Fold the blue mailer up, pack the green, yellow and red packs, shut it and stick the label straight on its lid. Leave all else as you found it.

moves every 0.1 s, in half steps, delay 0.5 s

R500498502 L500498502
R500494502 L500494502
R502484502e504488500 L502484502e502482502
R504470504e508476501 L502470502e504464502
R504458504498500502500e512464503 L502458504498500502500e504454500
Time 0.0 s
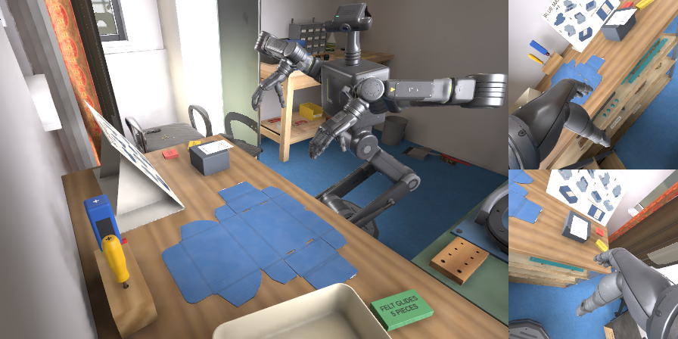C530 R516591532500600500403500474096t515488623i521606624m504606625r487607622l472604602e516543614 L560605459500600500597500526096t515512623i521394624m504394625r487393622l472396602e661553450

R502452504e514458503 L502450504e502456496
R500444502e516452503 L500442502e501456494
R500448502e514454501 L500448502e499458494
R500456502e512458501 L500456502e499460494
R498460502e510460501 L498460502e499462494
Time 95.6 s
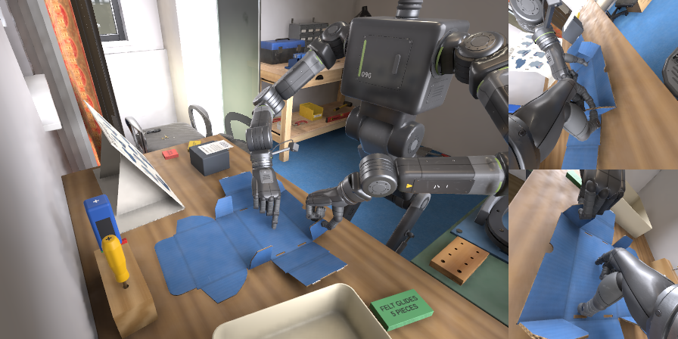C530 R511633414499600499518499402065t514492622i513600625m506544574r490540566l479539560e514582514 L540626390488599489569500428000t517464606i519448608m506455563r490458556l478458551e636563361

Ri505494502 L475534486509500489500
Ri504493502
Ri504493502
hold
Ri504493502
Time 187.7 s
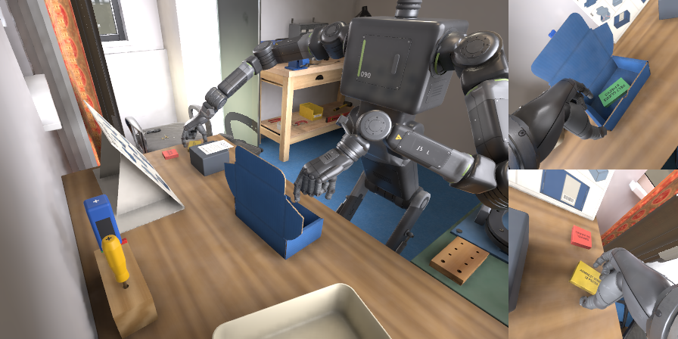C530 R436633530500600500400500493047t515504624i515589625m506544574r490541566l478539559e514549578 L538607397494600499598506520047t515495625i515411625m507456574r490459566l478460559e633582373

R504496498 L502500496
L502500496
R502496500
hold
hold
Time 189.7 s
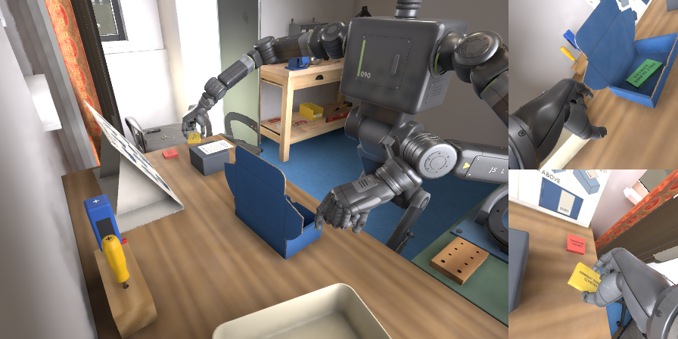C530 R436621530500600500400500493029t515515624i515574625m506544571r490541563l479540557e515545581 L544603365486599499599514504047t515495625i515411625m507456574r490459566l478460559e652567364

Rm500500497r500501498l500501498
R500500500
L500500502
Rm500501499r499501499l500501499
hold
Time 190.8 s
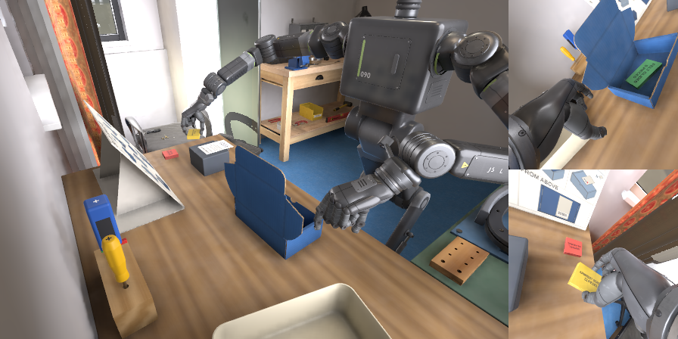C530 R435618530500600500400500493029t515515624i515574625m506545563r490542557l478542551e515543582 L543603365486599499599514504047t515495625i515411625m507456574r490459566l478460559e652567364

R565492414500480500500
R564498412500480500500
R565500414500482500500e479516472
R567498414500482500500
R565498414500480500500
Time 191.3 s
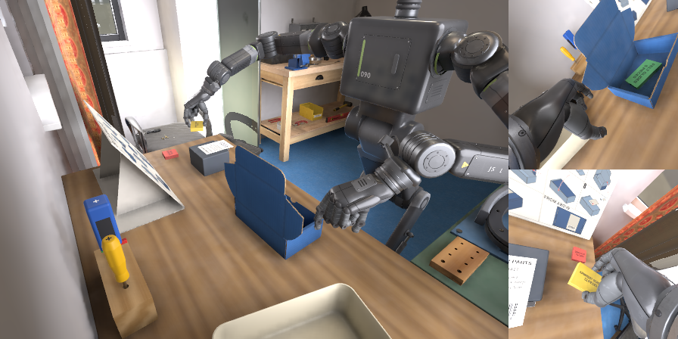C530 R443606521500600500401500485029t515515624i515574625m506545563r490542556l478542551e516540584 L543603366486599499599514504047t515495625i515411625m507456574r490459566l478460559e652567364

R567498414500480498500
R566498412500480498500
R565498416500482500500
R567500414500482500500e475528442
R565498414500480500500
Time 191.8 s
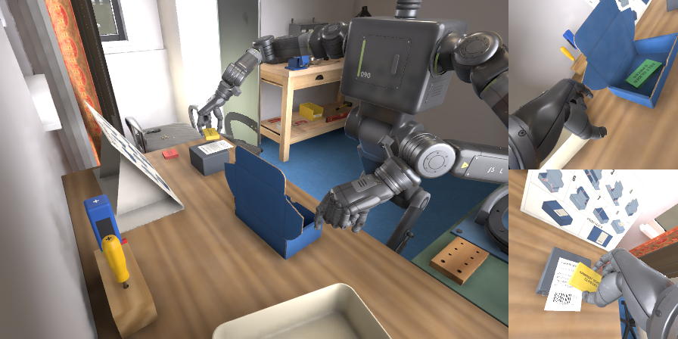C530 R458605500499600500405499470029t515515624i515574625m506545563r490542556l478542551e512544579 L543603365486599499599514504047t515495625i515411625m507456574r490459566l478460559e651567364

R565498414500480500500
R567498416500482500500
R565498416500482500500
R565498416500480500500e485524419
R567500414500480498500e488520415
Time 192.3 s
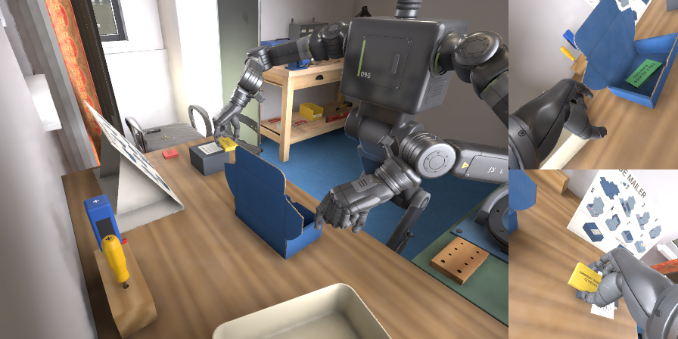C530 R477605475500600500412500452029t515515624i515574625m506545563r490542556l478542551e506552566 L543603365486599499599514504047t515495625i515411625m507456574r490459566l478460559e652567364

R562500412498482500500e494520412
R560502410498482500500e500520410
R552508409500480500500
R544514406500480500500
R534520405498482500500
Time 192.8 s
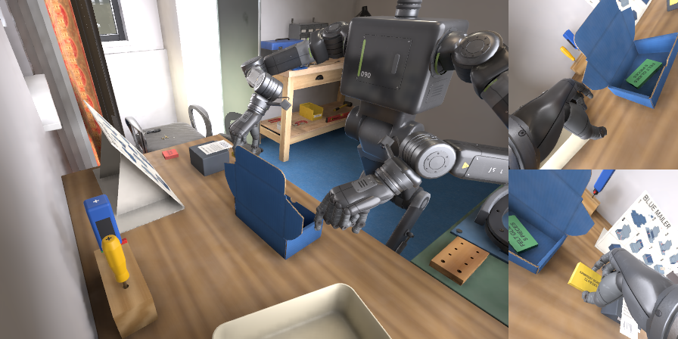C530 R492605454500600500421500439029t515515624i515574625m506545563r490542556l478542551e501560546 L543603365486599499599514504047t515495625i515411625m507456574r490459566l478460559e652567364

R528524405498482500500
R522526412498484500500e519504422
R519528422498486500500
R512540449498490500500
R508552473498494500500
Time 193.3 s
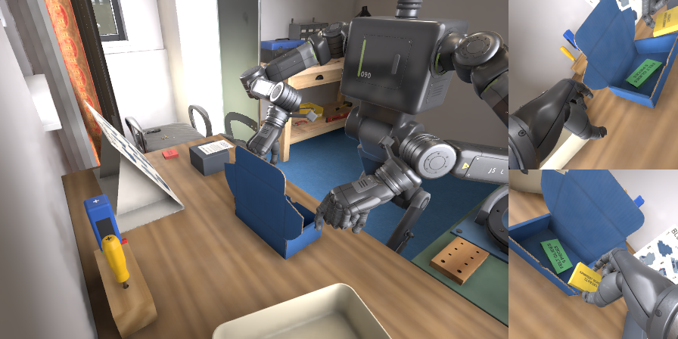C530 R508607427500600501434500425029t515515624i515574625m506545563r490542556l478542551e502565522 L544603365486599500599514504047t515495625i515411625m507456574r490459566l478460559e652567364

R501558494
R500552502
R498540504
R500526502
R500512502
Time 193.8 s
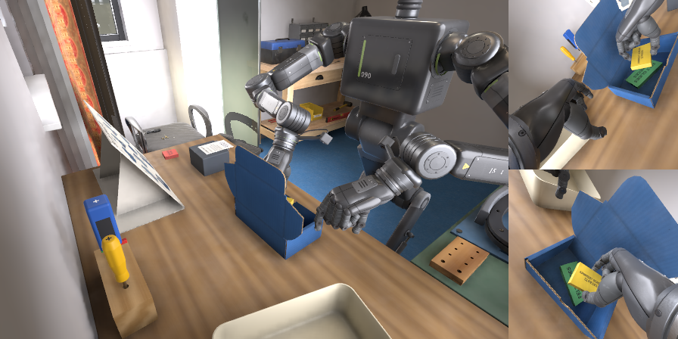C530 R514616405500600500445500416029t515515624i515574625m506545563r490542556l478542551e507568503 L544603365486599500599514504047t515495625i515411625m507456574r490459566l478460559e652567364

hold
hold
Rt501511498i501488498
Rt500499500i500499500
Ri500501500
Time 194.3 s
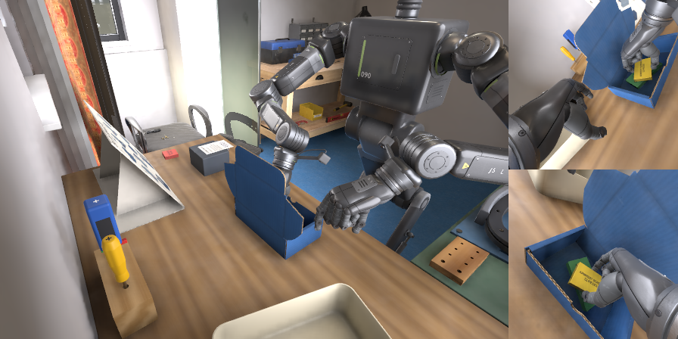C530 R514628403500600500446500416029t515515624i515574625m506545563r490542556l478542551e511573502 L543603365486599500599514504047t515495625i515411625m507456574r490459566l478460559e651567364

Rt500499500i500502500
Rt500499500i500502500
Rt500498500i500503500
Rt500493500i500510500m500499504r500500502l501498502
Rt500489500i500517500m500499507r500498506l500499503
Rt501492500i501517499m500499507l501498505
Ri500506500m500500506r500500503l500499504
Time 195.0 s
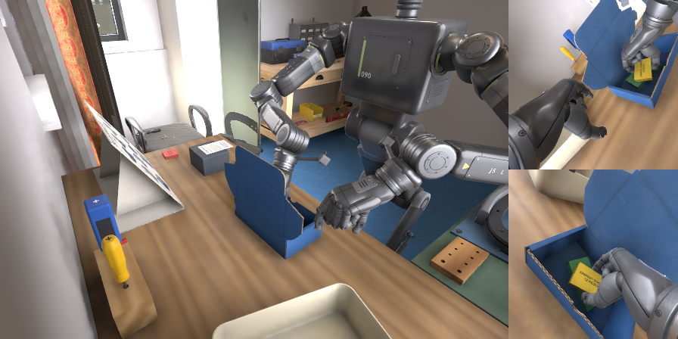C530 R514629403500600500446500416033t514513624i515576625m506545563r490542556l478542551e511574502 L544603365486599500599514504047t515495625i515411625m507456574r490459566l478460559e651567364

Ri500498500m500500504r500500502
Rr500500502l500500502
Rt500501500
R500496502m500500501r500500502l501500502
R502478504
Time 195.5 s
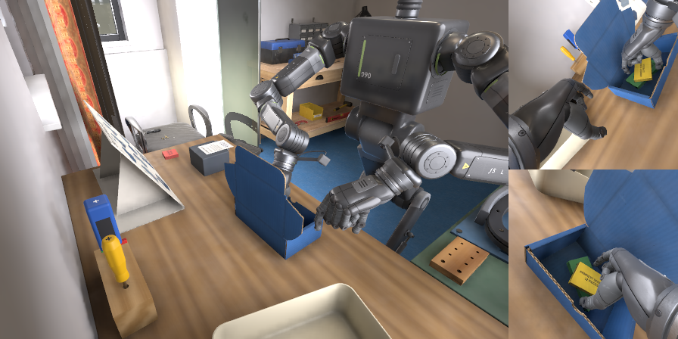C530 R514629404500600500446500416051t515503624i515595625m506543570r490540562l478540555e511574502 L543603365486599500599514504047t515495625i515411625m507456574r490459566l478460559e651567364

R507448505r500500502e486476497
R515426513
R526418522
R521414530
R501406532502502500500
R474416546502506500500e468458529
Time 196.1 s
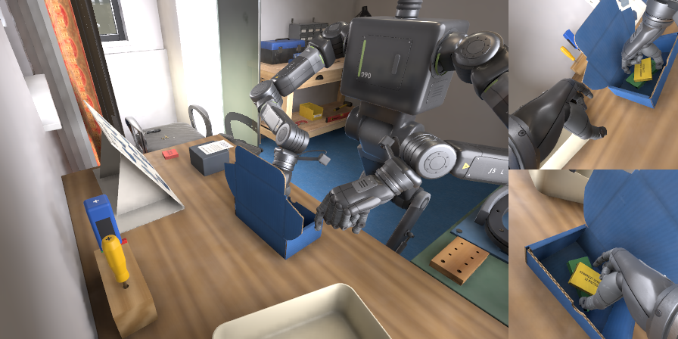C530 R515627404500600500446500416050t515503624i515591625m506543574r490541565l479539559e511573502 L544603365486599500599514504047t515495625i515411625m507456574r490459566l478460559e651567364

R454448568502508500500e469468559
R442476588500510500500e473482585
R438490594500510498500
R438496594500510498500
R438498594500510500500
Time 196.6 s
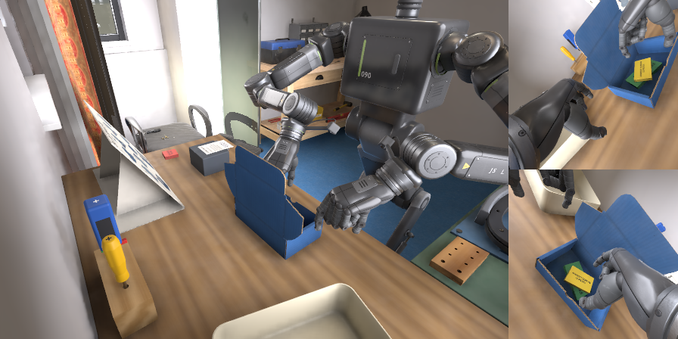C530 R518606409499600500445499416050t515503624i515591625m506543574r490541566l479540559e505565505 L544603365486599500599514504047t515495625i515411625m507456574r490459566l478460559e652567364

R440500592500510500500
R438498594502510500500e503476596
R438498594502510500500e506470594
R438498592500510500500e514470589
R436498594500512500500
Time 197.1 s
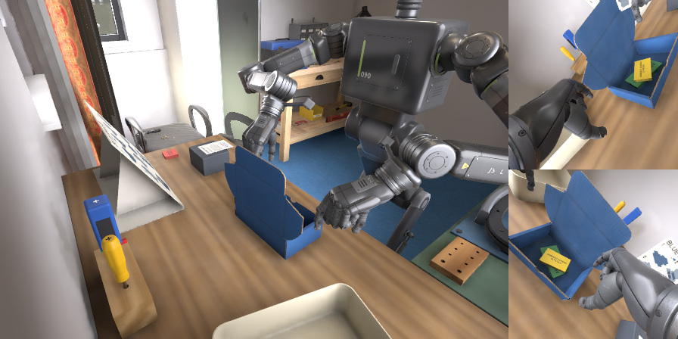C530 R504599430500600500438500421050t515503624i515591625m506543574r490541566l479540559e499560526 L543603365486599500599514504047t515495625i515411625m507456574r490459566l478460559e652567364

R438496594500512500500
R440500592500510500500
R440498590500510500500
R438498590500510500500
R436500590500510500500
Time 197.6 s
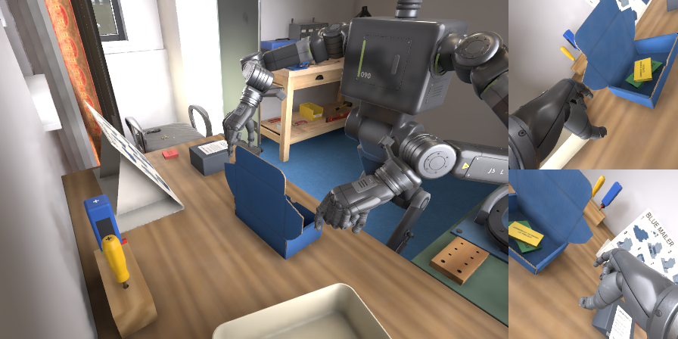C530 R487599454500600500431500427050t515503624i515591625m506543574r490541566l479540559e501555552 L543603365486599500599514504047t515495625i515411625m507456574r490459566l478460559e652567364

R429506587500512500500
R424512575500512500500
R417520562500510500500
R410528550500510502500
R405534543500510502500e486510479
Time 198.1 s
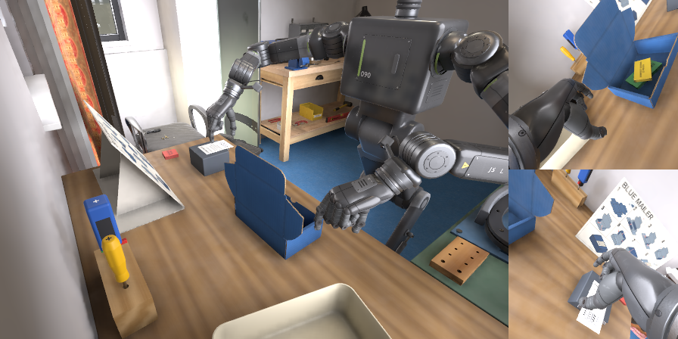C530 R472599476500600500425500434050t515503624i515591625m506543574r490541566l479540559e508547571 L543603365486599500599514504047t515495625i515411625m507456574r490459566l478460559e652567364

R405534539500510500500
R405534539500510500500
R407536538502510502500
R405536539500510502500
R403534537500510502500
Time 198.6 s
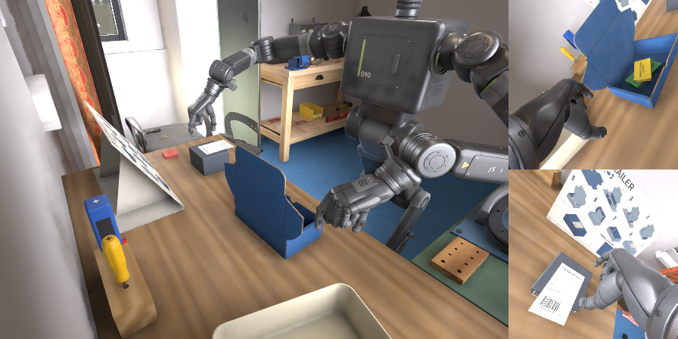C530 R449603497500600500419500442050t515503624i515591625m506543574r490541566l479540559e511544577 L543603366486599499599514504047t515495625i515411625m507456574r490459566l478460559e652567364

R426526527500508502500
R465512513
R494500503
hold
hold
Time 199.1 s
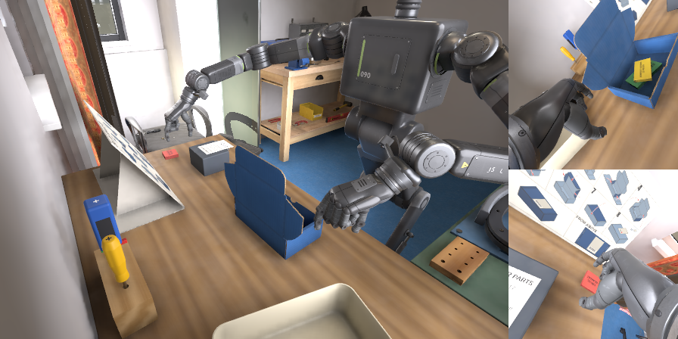C530 R424614508501600500414501450050t515503624i515591625m506543574r490541566l479540559e506550566 L543603365486599499599514504047t515495625i515411625m507456574r490459566l478460559e652567364

hold
R502526500
R500552500
R502560500
R502548500
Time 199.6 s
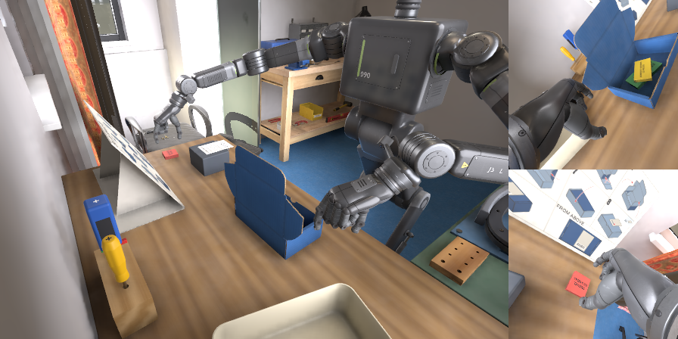C530 R414617512500600500412500452050t515503624i515591625m506543574r490541566l479540559e503553558 L543603365486599499599514504047t515495625i515411625m507456574r490459566l478460559e652567364

R502540500
R502532500
R502520500
hold
hold
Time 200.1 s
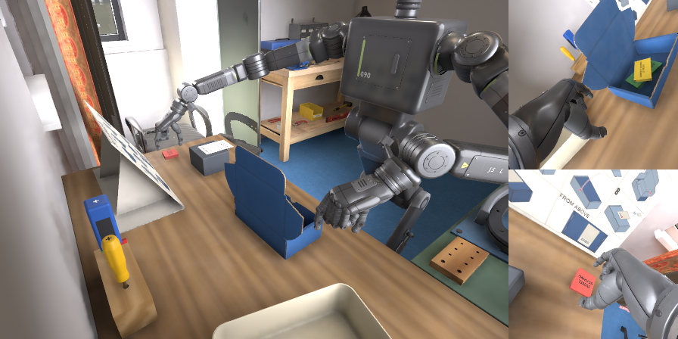C530 R414625512500600500412500453050t515503624i515591625m506543574r490541566l479540559e503557555 L543603365486599499599514504047t515495625i515411625m507456574r490459566l478460559e652567364

hold
Rt500505500i500494500
Rt500511500i500488500
Rt500512500i500487500
Rt500511500i500488500
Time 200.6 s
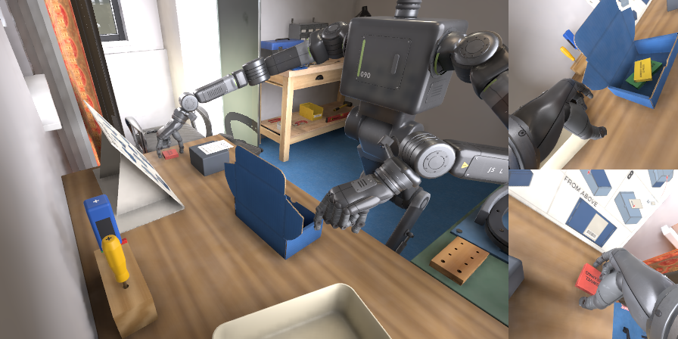C530 R414634512500600500412500453050t515503624i515591625m506543574r490541566l479540559e503561551 L543603365486599499599514504047t515495625i515411625m507456574r490459566l478460559e652567364

Rt500510500i500490500
Rt500504499i500493499m500500499r500500499
Rt501513498i502485498m500500497r500500497l500500498
Rt502520497i503479496
Rt501521497m500500497r500500497l501500497
Rt501523496i502477495m500500497r500500497
R504494500m500500497l501501498
